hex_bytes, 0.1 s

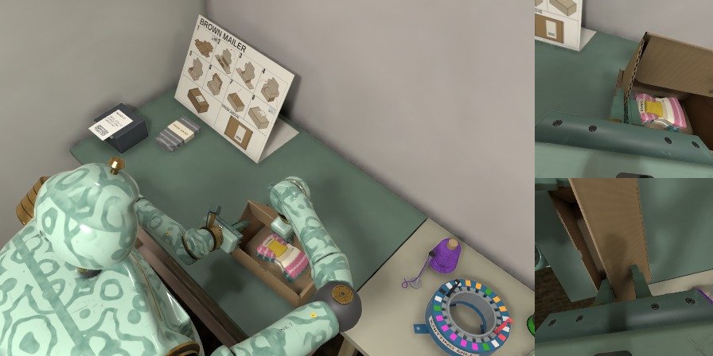R 75 1069 648, 10 99 11, 67 -15 73, 27. L -65 1124 722, 60 46 65, 74 0 -68, 3. Base. Camera 1258, 0 79 62, 100 0 0

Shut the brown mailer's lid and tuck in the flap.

7FE8077FF7EC8027FACA3800800800800800800FFF800800800
